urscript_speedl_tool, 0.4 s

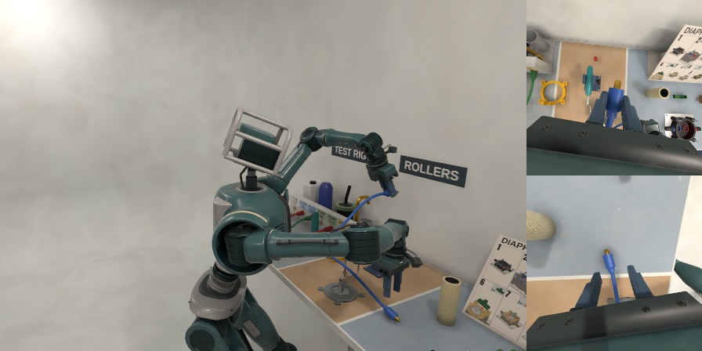R 426 608 982, 2 100 -5, -79 -1 -61, 46. L 469 336 1192, 45 88 14, 30 0 -95, 25. Base. Camera 718, 0 23 97, 100 -1 0

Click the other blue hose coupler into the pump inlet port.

speedl(in_tool([-0.012, -0.019, 0.016, 0.00, -0.05, -0.02]), a=5) # right
rq_move(147) # right
speedl(in_tool([0.000, 0.000, 0.000, 0.00, 0.00, 0.00]), a=5) # left
rq_move(255) # left
set_base([0.000, 0.000, 0.000])
